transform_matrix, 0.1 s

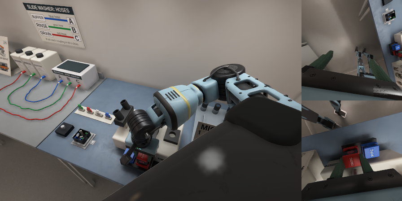R 326 -148 105, 0 1 -100, 78 62 0, 43. L 348 326 406, 0 -1 -100, 0 -100 1, 110. Base. Head -32 44. Camera 102 -44 653, 61 -38 -69, -53 -85 0
right matrix: -0.622 0.783 -0.001 0.326 0.783 0.622 0.006 -0.148 0.006 0.003 -1.000 0.105; gripper: 0.043
left matrix: 1.000 -0.003 0.001 0.348 -0.003 -1.000 -0.005 0.326 0.001 0.005 -1.000 0.406; gripper: 0.110
base: 0.000 0.000 0.000
head: -0.559 0.768

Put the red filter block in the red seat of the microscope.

right matrix: -0.621 0.784 -0.001 0.326 0.784 0.621 0.007 -0.148 0.006 0.004 -1.000 0.100; gripper: 0.034
head: -0.561 0.770
